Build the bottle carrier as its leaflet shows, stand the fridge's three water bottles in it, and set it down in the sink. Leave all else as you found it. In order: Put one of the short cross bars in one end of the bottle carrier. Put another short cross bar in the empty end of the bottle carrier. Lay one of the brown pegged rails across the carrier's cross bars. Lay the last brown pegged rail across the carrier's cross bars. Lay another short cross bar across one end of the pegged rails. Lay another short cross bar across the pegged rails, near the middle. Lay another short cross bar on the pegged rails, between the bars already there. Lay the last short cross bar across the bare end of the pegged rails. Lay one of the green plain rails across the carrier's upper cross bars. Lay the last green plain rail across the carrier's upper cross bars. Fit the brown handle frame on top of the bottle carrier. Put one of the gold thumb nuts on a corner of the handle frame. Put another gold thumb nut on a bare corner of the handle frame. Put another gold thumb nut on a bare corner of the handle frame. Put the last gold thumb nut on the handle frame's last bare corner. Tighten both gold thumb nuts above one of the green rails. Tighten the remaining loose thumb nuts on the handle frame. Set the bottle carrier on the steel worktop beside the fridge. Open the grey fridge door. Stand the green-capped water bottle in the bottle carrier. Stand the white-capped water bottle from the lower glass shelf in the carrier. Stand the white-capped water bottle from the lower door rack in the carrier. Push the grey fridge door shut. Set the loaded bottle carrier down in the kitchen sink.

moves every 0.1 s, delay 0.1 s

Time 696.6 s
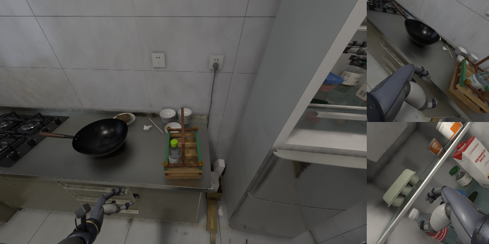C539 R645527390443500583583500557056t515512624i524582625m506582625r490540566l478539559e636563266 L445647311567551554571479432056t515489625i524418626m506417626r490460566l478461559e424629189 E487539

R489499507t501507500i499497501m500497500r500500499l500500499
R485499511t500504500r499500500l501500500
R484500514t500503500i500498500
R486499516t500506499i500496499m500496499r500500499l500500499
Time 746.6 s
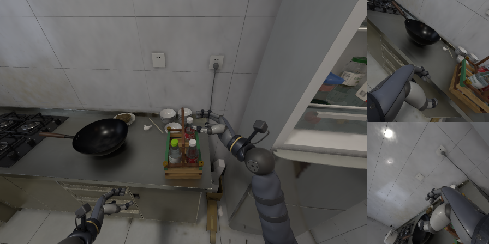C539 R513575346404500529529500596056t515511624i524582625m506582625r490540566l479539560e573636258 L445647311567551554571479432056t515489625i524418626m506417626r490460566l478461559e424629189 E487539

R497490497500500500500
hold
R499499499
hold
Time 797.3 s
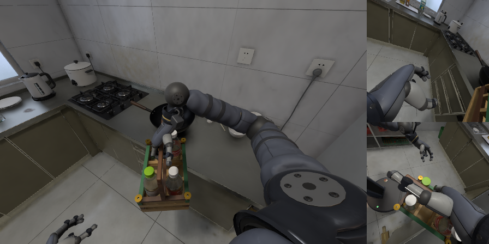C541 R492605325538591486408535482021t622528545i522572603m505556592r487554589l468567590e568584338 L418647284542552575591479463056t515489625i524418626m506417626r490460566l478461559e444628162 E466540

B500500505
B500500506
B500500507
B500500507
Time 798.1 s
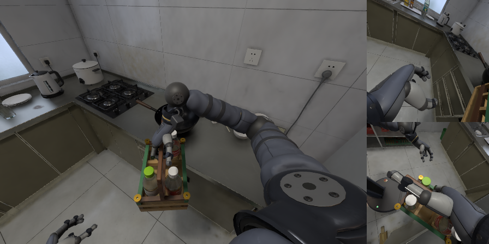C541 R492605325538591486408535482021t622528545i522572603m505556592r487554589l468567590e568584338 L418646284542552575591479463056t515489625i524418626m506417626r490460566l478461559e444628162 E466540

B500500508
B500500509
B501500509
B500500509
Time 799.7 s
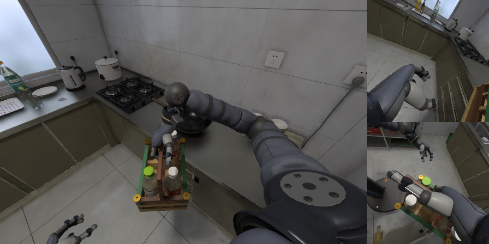C541 R492605325538591486408535482021t622528545i522572603m505556592r487554589l468567590e568584338 L418646284542552575591479463056t515489625i524418626m506417626r490460566l478461559e444628162 E466540

B500500507
B500500507
B500500506
B500500505
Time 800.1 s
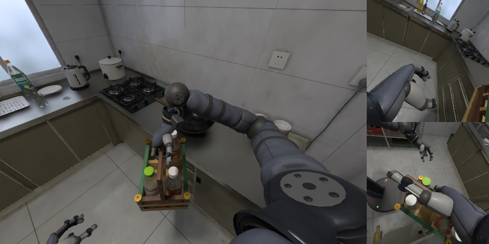C541 R492605325538591486408535483021t622528545i522572603m505556592r487554589l468567590e568584338 L418646284542552575591479463056t515489625i524418626m506417626r490460566l478461559e444628162 E466540

B500500505
B500500505
B500500504
B501500503
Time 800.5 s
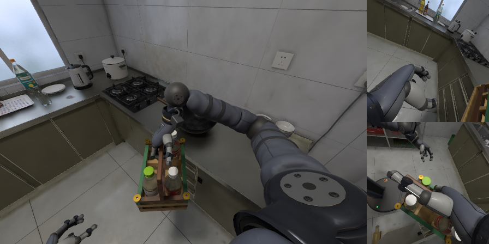C541 R492605325538591486408535482021t622528545i522572603m505556592r487554589l468567590e568584338 L418647284542552575591479463056t515489625i524418626m506417626r490460566l478461559e444628162 E466540

B501500503
hold
B500500502
hold
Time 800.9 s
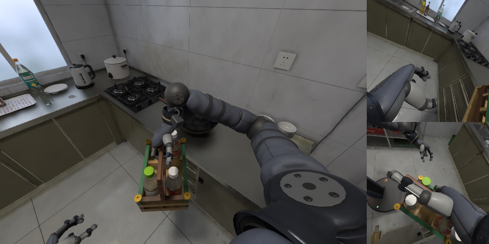C541 R492605325538591486408535482021t622528545i522572603m505556592r487554589l468567590e568584338 L418647284542552575591479463056t515489625i524418626m506417626r490460566l478461559e444628162 E466540

B500500502
B500500512
B501500529
B501500547
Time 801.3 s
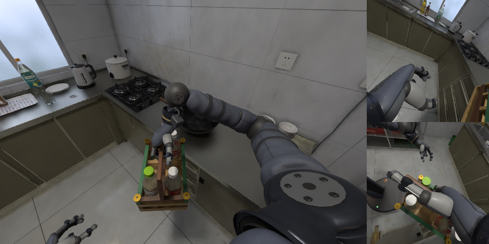C541 R492605325538591486408535483021t622528545i522572603m505556592r487554589l468567590e568584338 L418646284542552575591479463056t515489625i524418626m506417626r490460566l478461559e444628162 E466540

B502500558
R495490497 L498499496 B502500560
L499499496 B502500554
B501500540
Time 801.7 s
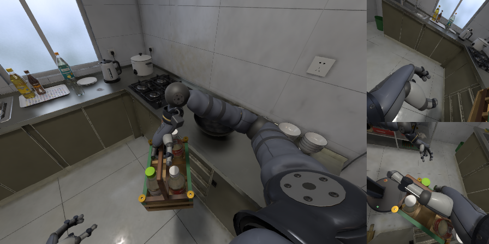C541 R492605325538591486408535483020t622528545i522571602m505555592r487554589l468566590e568584338 L418646284542552575591479463056t515489625i524418626m506417626r490460566l478461559e444628162 E466540

R500489498 B501500520
L503498499 B501500505
R504490499 B500500500
B500500502
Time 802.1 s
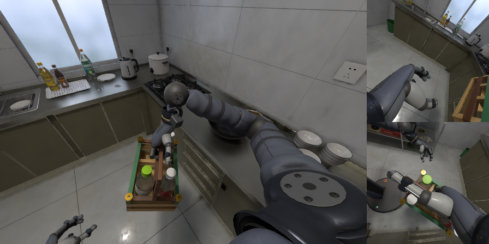C541 R492605325538592486408535482021t622528545i522573603m505556592r487555589l468568591e568584338 L418647284542551575591479463056t515489625i524418626m506417626r490460566l478461559e445628162 E466540

B500500504
B500500507
B500500509
B501500511
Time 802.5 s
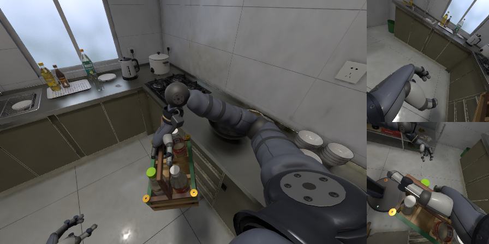C541 R492605325538591486408536483020t622528545i522571602m505555592r487554589l468566589e568584338 L418646284542552575591479463056t515489625i524418626m506417626r490460566l478461559e443628162 E466540

B501500513
B500500514
B500500514
B501500514
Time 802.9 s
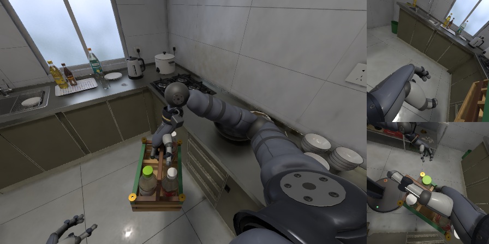C541 R492605325538592486408535482021t622528545i522573603m505556592r487554589l468568591e568584338 L418647284542552575591479463056t515489625i524418626m506417626r490460566l478461559e444628162 E466540

B501500515
B500500517
B500500518
B501500518
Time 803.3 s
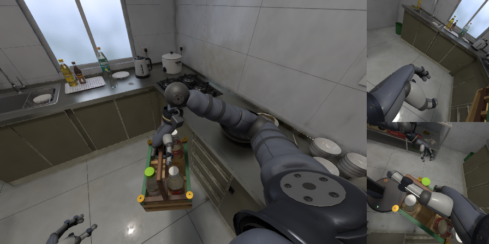C541 R492605325538591486408535482020t622528545i522572602m505555591r487554589l468567590e568584338 L418646284542552575591479463056t515489625i524418626m506417626r490460566l478461559e444628162 E466540

B501500518
L499500498 B501500518
B501500518
B501500518
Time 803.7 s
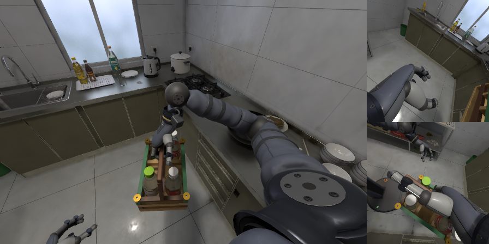C541 R492605325538591486408535483021t622528545i522572603m505555591r487554589l468567590e568584338 L418647284542552575591479463056t515489625i524418626m506417626r490460566l478461559e444628162 E466540

B500500517
B500500516
B500500515
B501500515
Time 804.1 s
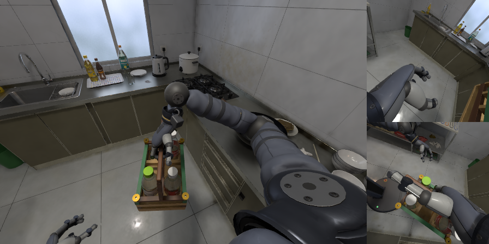C541 R492605325538591486408535482021t622528545i522572603m505556592r487554589l468567590e568584338 L418647284542552575591479463056t515489625i524418626m506417626r490460566l478461559e444628162 E466540

B501500514
B501500513
B500500511
B500500510
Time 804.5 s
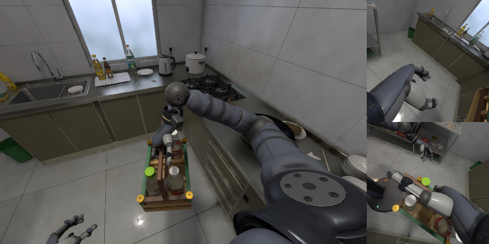C541 R492605325538591486408536483020t622528545i522572603m505555592r487554589l468567590e568584338 L418646284542552575591479463056t515489625i524418626m506417626r490460566l478461559e444628162 E466540

B500500508
B500500506
B500500504
B500500503
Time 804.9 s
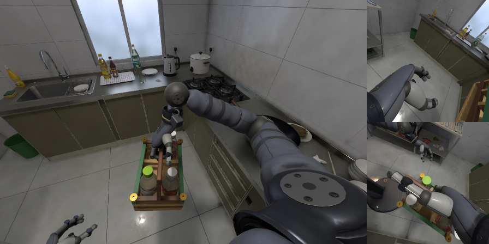C541 R492605325538592486408535482021t622528545i522573603m505556592r487554589l468568590e568584338 L418647284542552575591479463056t515489625i524418626m506417626r490460566l478461559e444628162 E466540

hold
hold
B500500501
hold
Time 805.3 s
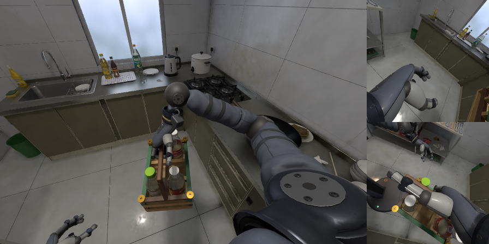C541 R492605325538591486408536483020t622528545i522571602m505555592r487554589l468567590e568584338 L418646284542552575591479463056t515489625i524418626m506417626r490460566l478461559e444628162 E466540

B501500502
B501500503
B500500503
B500500504
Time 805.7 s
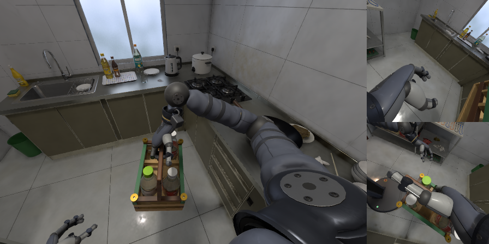C541 R492605325538592486408535482021t622528545i522572603m505556592r487554589l468567590e568584338 L418647284542552575591479463056t515489625i524418626m506417626r490460566l478461559e444628162 E466540

B500500504
B500500505
B500500506
B500500507
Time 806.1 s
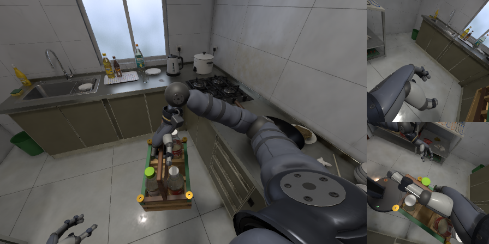C541 R492605325538591486408536483020t622528545i522572602m505555592r487554589l468567590e568584338 L418646284542552575591479463056t515489625i524418626m506417626r490460566l478461559e444628162 E466540

B500500507
B500500507
B501500507
B501500507
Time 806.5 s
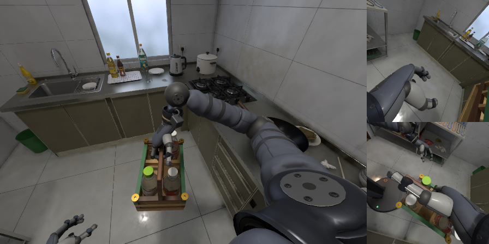C541 R492605325538591486408535482021t622528545i522572603m505556592r487554589l468567590e568584338 L418647284542552575591479463056t515489625i524418626m506417626r490460566l478461559e444628162 E466540

B500500507
B500500508
B500500509
B500500509
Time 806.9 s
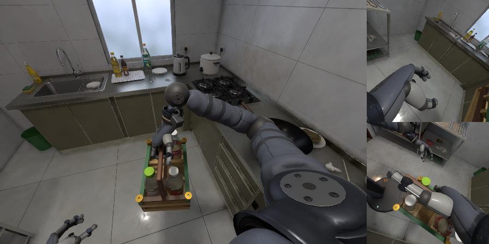C541 R492605325538591486408536482021t622528545i522572603m505556592r487554589l468567590e568584338 L418646284542552575591479463056t515489625i524418626m506417626r490460566l478461559e444628162 E466540

B500500509
B501500509
B501500509
B500500509
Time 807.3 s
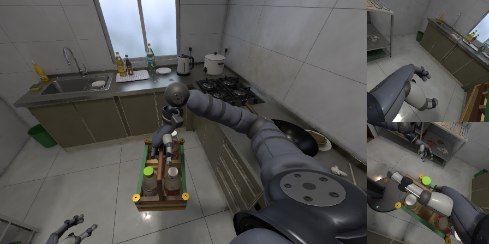C541 R492605325538591486408535483021t622528545i522572603m505556592r487554589l468567590e568584338 L418647284542552575591479463056t515489625i524418626m506417626r490460566l478461559e444628162 E466540

B500500509
B500500509
B500500509
B500500509
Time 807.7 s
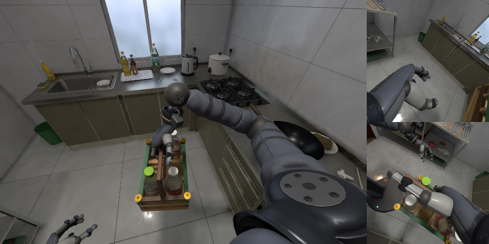C541 R492605325538591486408535483021t622528545i522572603m505556592r487554589l468567590e568584338 L418646284542552575591479463056t515489625i524418626m506417626r490460566l478461559e444628162 E466540

B501500509
B501500509
B500500509
B500500508
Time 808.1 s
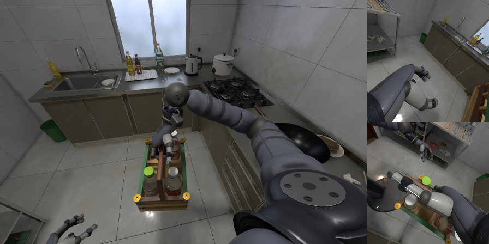C541 R492605325538591486408535483021t622528545i522572603m505555592r487554589l468567590e568584338 L418647284542552575591479463056t515489625i524418626m506417626r490460566l478461559e444628162 E466540

B500500507
B500500507
B500500507
B501500507
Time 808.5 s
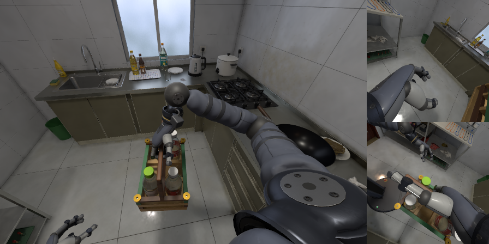C541 R492605325538591486408535482021t622528545i522572603m505556592r487554589l468567590e568584338 L418646284542552575591479463056t515489625i524418626m506417626r490460566l478461559e444628162 E466540

B501500506
B500500506
B500500505
B500500505
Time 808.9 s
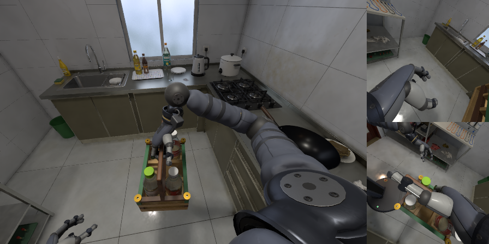C541 R492605325538591486408536483021t622528545i522572603m505556592r487554589l468567590e568584338 L418647284542552575591479463056t515489625i524418626m506417626r490460566l478461559e444628162 E466540

B500500504
B500500504
B500500503
hold
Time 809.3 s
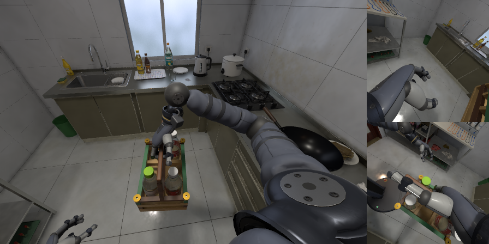C541 R492605325538591486408535482021t622528545i522572603m505556592r487554589l468567590e568584338 L418647284542552575591479463056t515489625i524418626m506417626r490460566l478461559e444628162 E466540

B500500501
B500500501
hold
B500500503
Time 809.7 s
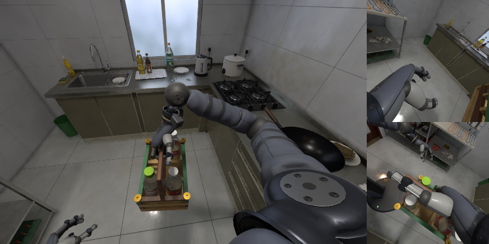C541 R492605325538591486408536483021t622528545i522572603m505556592r487554589l468567590e568584338 L418646284542552575591479463056t515489625i524418626m506417626r490460566l478461559e444628162 E466540

B501500505
B501500505
B506500503
B519500502
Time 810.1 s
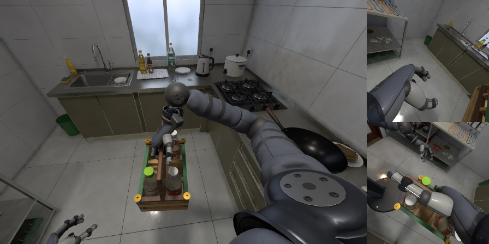C541 R492605325538591486408535482021t622528545i522572603m505556592r487554589l468567590e568584338 L418646284542552575591479463056t515489625i524418626m506417626r490460566l478461559e444628162 E466540

B533500502
B539500502
B533500502
B518500502
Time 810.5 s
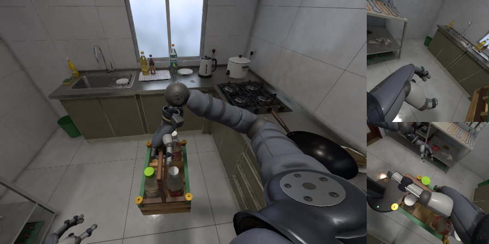C541 R492605325538591486408535482020t622528545i522571602m505555591r487554589l468567591e568584338 L418646284542552575591479463056t515489625i524418626m506417626r490460566l478461559e444628162 E466540

hold
hold
B500500499
B501500499
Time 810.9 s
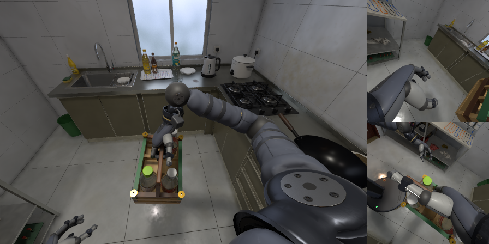C541 R493605324538591486408536483023t622528545i522575605m505557593r487554588l468566589e570584335 L419647283542552574591479463056t515489625i524418626m506417626r490460566l478461559e446628159 E466540

B503500499
B504500500
B505500500
B505500501
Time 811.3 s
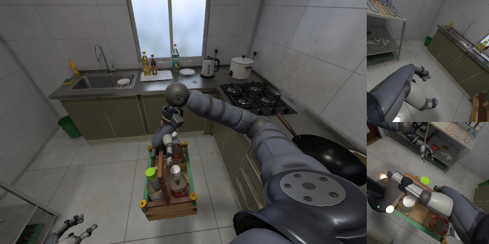C541 R493605325538591485408536482019t622528545i522570601m505554590r487554589l468568591e568584337 L418647284542552575591479463056t515489625i524418626m506417626r490460566l478461559e444628162 E466540

B505500501
B506500501
B506500500
B507500500
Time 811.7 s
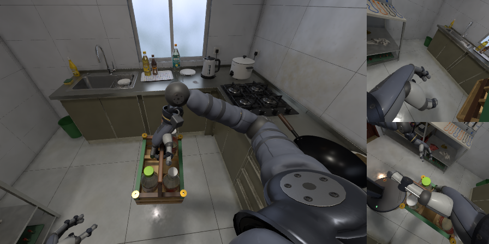C541 R492605326538592487408535483022t622528545i522575604m505556592r487554588l468566590e568584338 L418646284542552575591479463056t515489625i524418626m506417626r490460566l478461559e444628162 E466540

B507500500
B508500501
B508500501
B509500501
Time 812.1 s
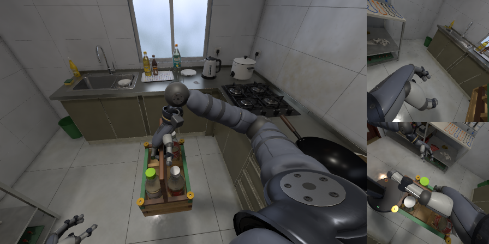C541 R492605325538591486408535482020t622528545i522571602m505555591r487554589l468567590e568584338 L418646284542552575591479463056t515489625i524418626m506417626r490460566l478461559e444628162 E466540

B509500501
B510500501
B510500501
B510500500
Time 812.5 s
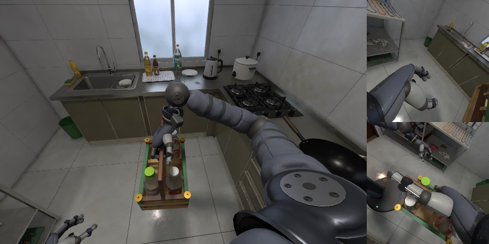C541 R492605325538592486408535483021t622528545i522573603m505556592r487554589l468567590e568584338 L418647284542552575591479463056t515489625i524418626m506417626r490460566l478461559e444628162 E466540

B510500500
B511500500
B511500501
B511500501
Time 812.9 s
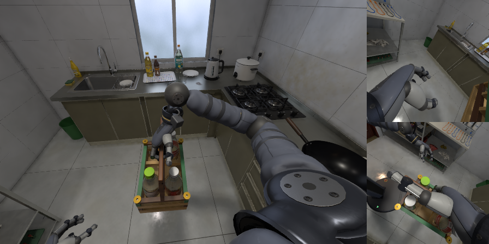C541 R492605325538591486408535482021t622528545i522572603m505556592r487554589l468567590e568584338 L418647284542552575591479463056t515489625i524418626m506417626r490460566l478461559e444628162 E466540

B511500501
B511500501
B511500501
B511500501
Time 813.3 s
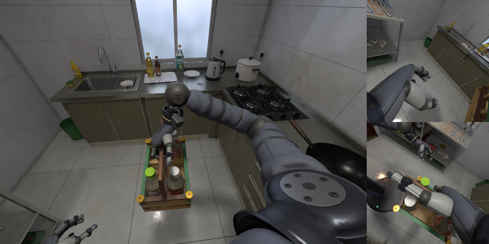C541 R492605325538591486408536483021t622528545i522572603m505555592r487554589l468567590e568584338 L418646284542552575591479463056t515489625i524418626m506417626r490460566l478461559e444628162 E466540

B511500501
B511500501
B511500500
B511500500
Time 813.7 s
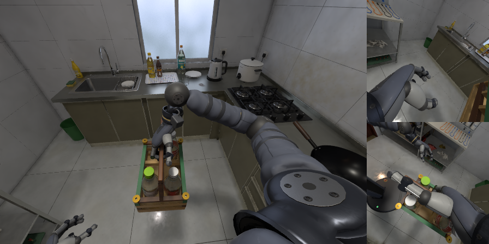C541 R492605325538592486408535482021t622528545i522572603m505556592r487554589l468567590e568584338 L418647284542552575591479463056t515489625i524418626m506417626r490460566l478461559e444628162 E466540

B511500501
B511500501
B511500501
B510500501
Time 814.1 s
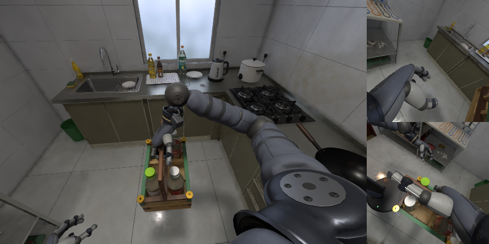C541 R492605325538591486408536483021t622528545i522572603m505555592r487554589l468567590e568584338 L418646284542552575591479463056t515489625i524418626m506417626r490460566l478461559e444628162 E466540

B509500501
B509500501
B509500500
B509500500
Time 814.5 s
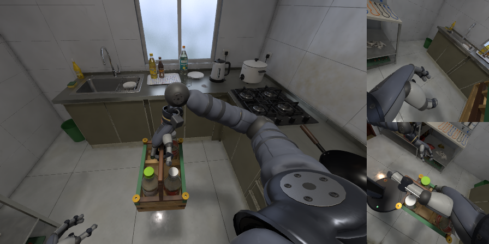C541 R492605325538592486408535482021t622528545i522573603m505556592r487554589l468567590e568584338 L418647284542552575591479463056t515489625i524418626m506417626r490460566l478461559e444628162 E466540

B508500500
B508500501
B507500501
B506500501
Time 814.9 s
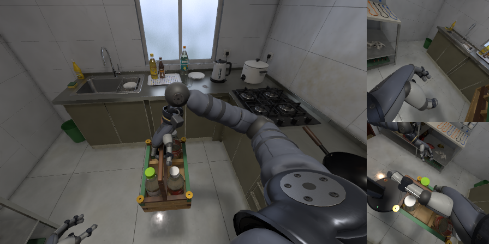C541 R492605325538591486408536483021t622528545i522572603m505556592r487554589l468567590e568584338 L418646284542552575591479463056t515489625i524418626m506417626r490460566l478461559e444628162 E466540

B506500500
B506500500
B505500500
B504500500
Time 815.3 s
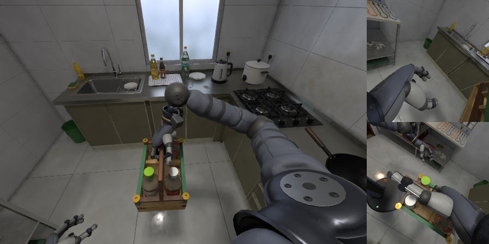C541 R492605325538591486408535483021t622528545i522572603m505556592r487554589l468567590e568584338 L418647284542552575591479463056t515489625i524418626m506417626r490460566l478461559e444628162 E466540

B503500500
B503500500
hold
B502500500
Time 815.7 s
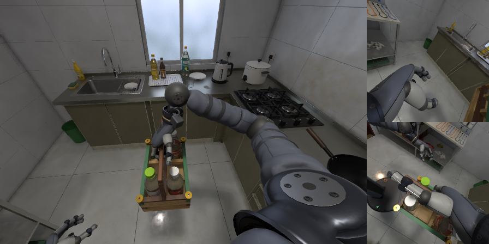C541 R492605325538591486408536483021t622528545i522572603m505556592r487554589l468567590e568584338 L418646284542552575591479463056t515489625i524418626m506417626r490460566l478461559e444628162 E466540

hold
B502500500
B510500501
B524500502
